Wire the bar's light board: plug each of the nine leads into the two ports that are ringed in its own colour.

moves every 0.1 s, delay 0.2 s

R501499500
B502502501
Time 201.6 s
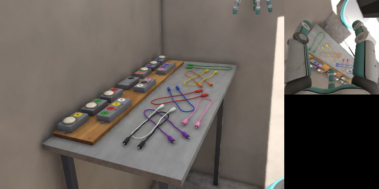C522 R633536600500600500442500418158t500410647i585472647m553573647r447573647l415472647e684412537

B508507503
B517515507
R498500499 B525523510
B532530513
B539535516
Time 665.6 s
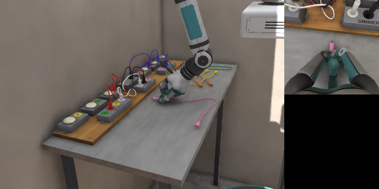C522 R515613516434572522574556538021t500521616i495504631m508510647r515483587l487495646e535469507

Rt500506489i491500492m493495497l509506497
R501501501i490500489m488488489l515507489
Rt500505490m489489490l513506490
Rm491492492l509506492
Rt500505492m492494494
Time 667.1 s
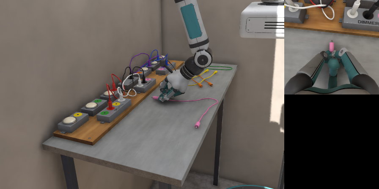C522 R515612516434572521574556538019t500521613i495505630m506506643r515484586l492496644e535468507

R504453525515490499500
R504457530521485496500
R504466531524482494500
R503473531525480492500
R503478530525480491500
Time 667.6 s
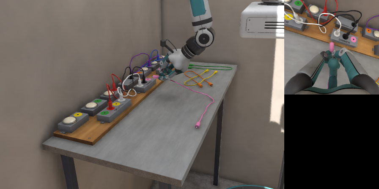C522 R516591528432568527567542562019t500521613i495505630m506507643r515484586l492496644e545449513

R504482529525480491500
R504485528525480491500
R503487528525480490500
R503488528525481490500
R504489528525481489500
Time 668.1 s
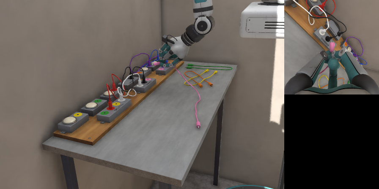C522 R518581543432566533541496591019t500521613i494505629m506507643r515483586l492496644e557438523

R504491527524481489500
R503492527524480488500
R503493527524480488500
R504494526524481487500
R504496526524481487500
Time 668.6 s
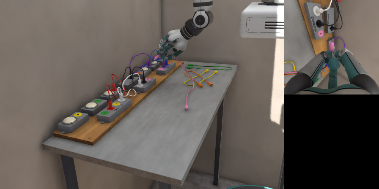C522 R519576558433564538502451587019t500521613i495505630m506507643r515484586l492496644e565434530

R503497526524481487500
R503498527523481486500
R503500528523481486500
R504501527523480486500
R504503527523481485500
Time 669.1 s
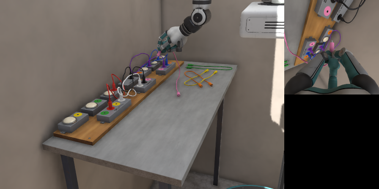C522 R520574572435563542460425552019t500521612i495505630m506507643r515484586l492496644e571434536

R503505529523481485500
R503510531522481485500
R503516532521482485500
R502524530516486487500
R501531525510492491500
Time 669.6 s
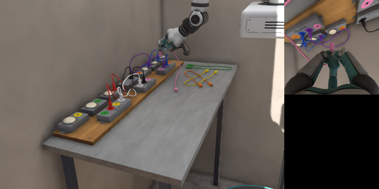C522 R522578588437563545430429501019t500521613i494505630m506507643r515483586l492496644e574438544

R501530517504497495500
R501524508
R501513502
R501504499499500500500
hold
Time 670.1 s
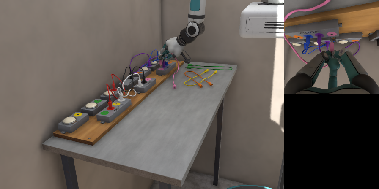C522 R522593598439565546423439485019t500522613i495505630m506507643r515484586l492496644e571451554

hold
hold
hold
hold
hold
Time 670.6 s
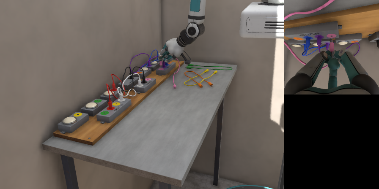C522 R522593598439565545423439485019t500521613i495505630m506507643r515484586l492496644e571452555

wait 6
R501501499501500501500
R501502499502500501500
R501503499503499502500
R501503499503499502500
R502504499502500502500
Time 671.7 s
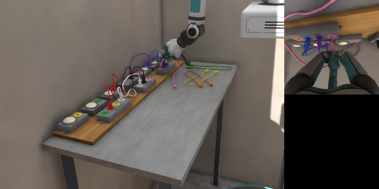C522 R522594597439564546423438484019t500522612i495505630m506507643r515484586l492496644e571453555

R502503499502500502500
R501502499
R501502500501500501500
R501503500
R501504499
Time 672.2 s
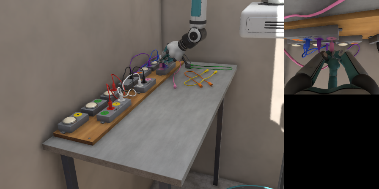C522 R522596597437561548425437481019t500521613i494505629m506507643r515483586l492496644e570457557

R501503499
R502503499
hold
hold
hold
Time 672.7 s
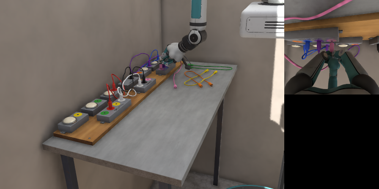C522 R522597597436560548426436481019t500522613i495505630m505508643r515484586l491497644e569459558

hold
hold
hold
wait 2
R500506499498499497500
R500510500496499494500
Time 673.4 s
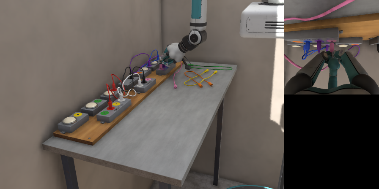C522 R522597597436560549426436481020t500522613i495505630m505508644r515484586l491498644e569459558

R501511499496500495500
R502511498l512502493
R503513497m497488494
R503512498m497489494
R503512498t500505493m496489494l513502493
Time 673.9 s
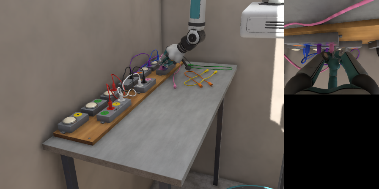C522 R522600597439564546423439482021t500522612i495505630m502511644r515484586l488501645e569459558

hold
hold
hold
R498500501
R495493503
R496494503
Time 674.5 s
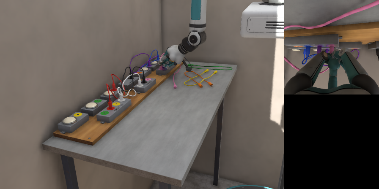C522 R523601597438563547423439482023t500522613i494505629m500514644r516483585l486504645e569461558

R498497501m494492494l511505493
R500499500t500505492m492495495l508508494
hold
Rt500503498m504505500l495498500
Ri490500489m505506501l492497501
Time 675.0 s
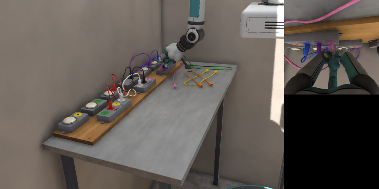C522 R522599598439565546422439483019t500522613i495505630m505507643r515484586l491497644e569458557

Rm506506500l492496500
Rm504505500l493497500
Rt500503496m500500501l500500501
Rt500503496i490501489m498497502l503501502
Rt500503495m497496501l505502501
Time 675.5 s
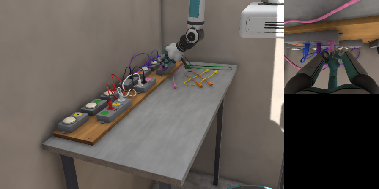C522 R522599598439565546422439483025t500522614i495504631m510514643r515484586l483494644e569458557

Rm498498502l503501501
Rt500503496
Rm500500501
hold
Rt500503497
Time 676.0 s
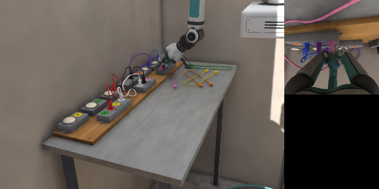C522 R522599598439565546422440483022t500521614i495504630m508511647r515483586l486495647e569458557

hold
R502497498i491501489
R507487494500500499500
R512474488499500498500t500503496
R519463479497500495500t500503495
R523458471496500490500
R524457466494499486500t500503496
